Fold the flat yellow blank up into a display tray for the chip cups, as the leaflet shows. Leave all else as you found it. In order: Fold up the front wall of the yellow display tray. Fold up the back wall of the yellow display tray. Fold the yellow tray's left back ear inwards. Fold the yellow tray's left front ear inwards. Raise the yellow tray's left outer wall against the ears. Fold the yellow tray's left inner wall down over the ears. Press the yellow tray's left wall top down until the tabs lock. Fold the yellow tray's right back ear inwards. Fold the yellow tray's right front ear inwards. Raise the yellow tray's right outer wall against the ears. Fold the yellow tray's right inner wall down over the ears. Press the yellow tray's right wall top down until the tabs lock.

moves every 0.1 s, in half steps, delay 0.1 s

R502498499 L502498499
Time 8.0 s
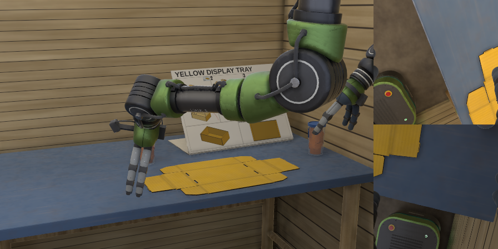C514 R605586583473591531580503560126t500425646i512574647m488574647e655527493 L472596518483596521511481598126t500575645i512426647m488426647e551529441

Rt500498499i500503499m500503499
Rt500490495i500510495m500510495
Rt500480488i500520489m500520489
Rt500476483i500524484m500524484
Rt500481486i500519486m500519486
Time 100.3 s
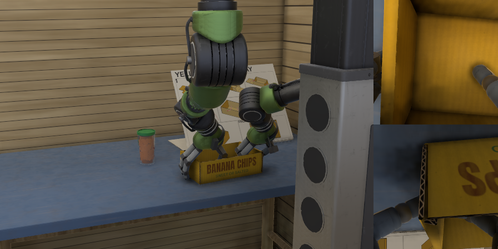C514 R548615594479590539411500454010t500487628i512515628m488513630e610525528 L510616577483593531590502544086t500552645i512449647m488448647e515525476

Rt500515489i500494498
R496496498t500516489i500494497m500489494 L496522493t500501502i500498500m500499500
R496502498i500494498m500488494 L500508497490496510500
R495506497t500517488 L500488500489496509500t500502502
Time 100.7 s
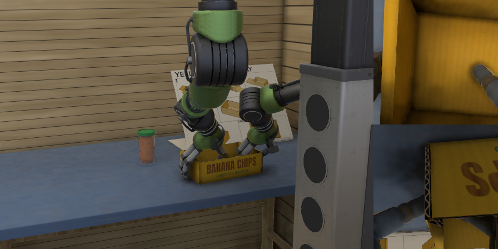C514 R548615594480590539411500454004t500490628i512511627m488510629e611525528 L510615577483593531590502544086t500552646i512449647m488448647e515525476

R495508497i500493497m500487493 L498462501485496507500t500502501
R497510497 L497432503483498501500t500503500
Rm500486493 L497402503480498498500t500501499
L497408500482498494500t500501498
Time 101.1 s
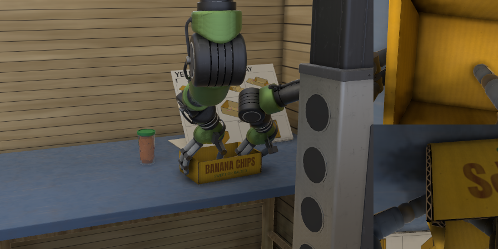C514 R548615594479590539411500454004t500490627i512512627m488511629e610525528 L510610577481595525589506545089t500554647i512448647m488447647e515525476

R500510497 L499438498t500500498
L499472498493500498500t500500499
hold
hold
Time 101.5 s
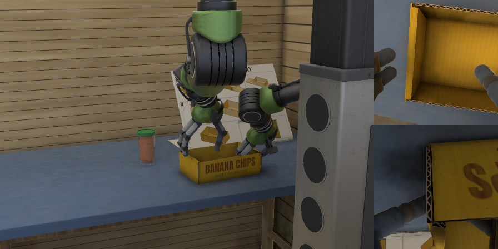C514 R548616594479590539411500454004t500490627i512512627m488511629e610524528 L509599577483597517589508545089t500554646i512447647m488447647e515525476

hold
L527492530504500486500t500497500i500503500m500503500
L554482557508500472500t500489497i500512496m500512496
L576474583510500461500t500488495i500512495
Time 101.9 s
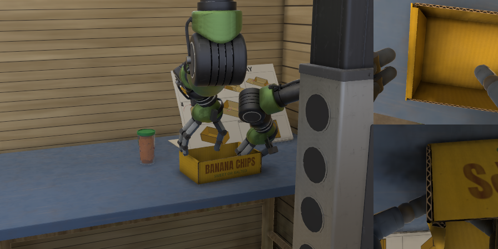C514 R548616594479590539411500454004t500490627i512512627m488511629e610525528 L511598579486597518589504545086t500552645i512449646m488449647e515525479

L581474586510502458500t500487490i500513489m500513489
L585478585511502457500t500489490i500508493m500509493
L589486580511502457500t500492499i500505499m500506499
L595498575510502458500t500499496i500502496m500501496
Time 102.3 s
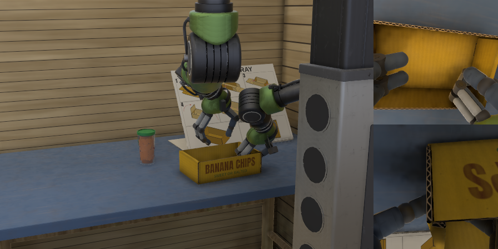C514 R548616594479590539411500454004t500490627i512512627m488511629e610525528 L523594592506597522588484544056t500537637i512464637m488464638e514525488

L600510571508504460500t500498494i500503493m500502493
L607520567508504462500m500502493
L602524561506504464500t500499500i500500499m500501500
L575520542t500490496i500507498m500507498
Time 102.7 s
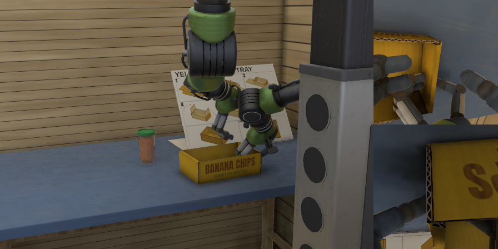C514 R548616594479590539411500454004t500490627i512512627m488511629e610525528 L543596606531591527582460541048t500533630i512468631m488468632e514522504

Lt500501500i500500499m500499500
L512502505502500496500t500496497i500504498m500503498
L502498499t500504500i500498500m500498499
hold
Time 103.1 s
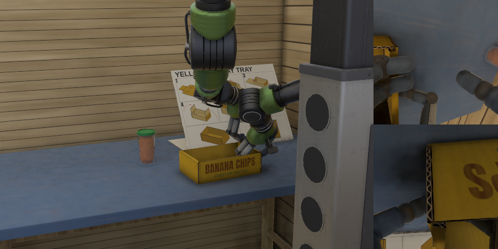C514 R548616594479590539411499454004t500491627i512512627m488511629e610525528 L550598610539588528579453540043t500530630i512471630m488470632e514521509

hold
hold
L503510497500508500500i500499500
L506520495500514500500
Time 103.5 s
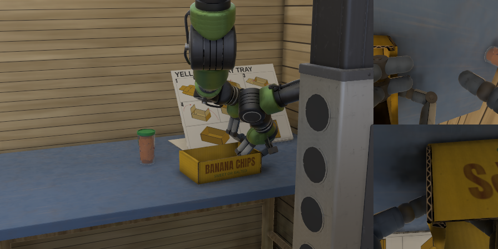C514 R548616594479590539411500454004t500491627i512512627m488511629e610525528 L550598610539588528579452539046t500532630i512470631m488469631e514521509

L505524493500514500500
L502524493
L498520494
L498522494
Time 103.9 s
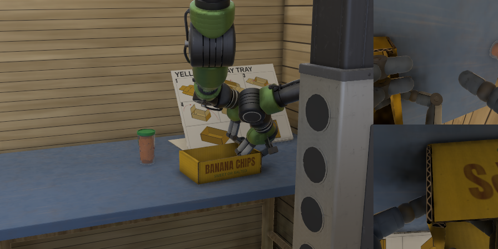C514 R548616594479590539411500454003t500491627i512512627m488511629e610524528 L551600609540588525581453535044t500532630i512470630m488471628e514520513

L501522494m500497503
Rt500515490i500491496 L501520494m500495504
R500508497 Li500496502
Lm500493505
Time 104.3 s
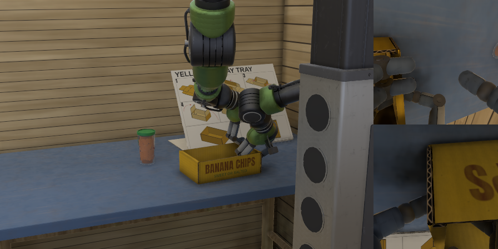C514 R548616594479590539411500454003t500491627i512512628m488511630e610524528 L550601609539588525582454535042t500532630i512472629m488473628e514520513

Li500495503m500492506
Li500494503m500491506
Lm500490506
Li500494502m500490506
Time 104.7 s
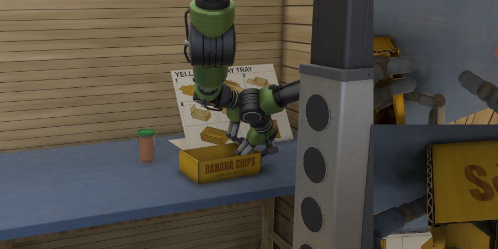C514 R548616594479590539411500454003t500491627i512512628m488511630e610524528 L551601609539589525582454535043t500532630i512471630m488473629e514520513

Rt500513492i500492495m500487493 Li500493502m500489506
R500504497t500505497i500496498m500494497 L501520494m500488506
R500500497t500499500i500501500m500500501 L501524494i500493502m500488506
R500496497t500498500i500502500m500502500 L499526493m500487506
R500494497t500497500i500503500m500503500 L499528493
R502492496t500497499i500504500m500504499 Li500493503m500485507
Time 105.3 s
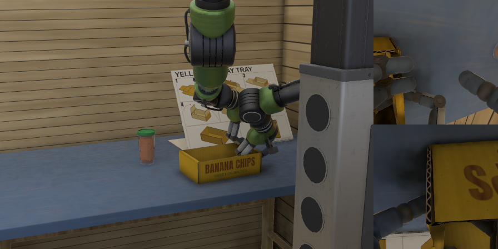C514 R548615593480590539411500454008t500488628i512514628m488513631e610525528 L550601609539589525582454535043t500532630i512470630m488473629e514520513

R502492496t500488501i500512502m500511500 Li500492503m500484507
R502494496t500479502i500524507m500518501 L502518493m500483507
Rt500474514i500536518m500524513 L505506496i500491503m500482507
R500498497t500479517i500533515m500522516 L506492498i500491503m500481507
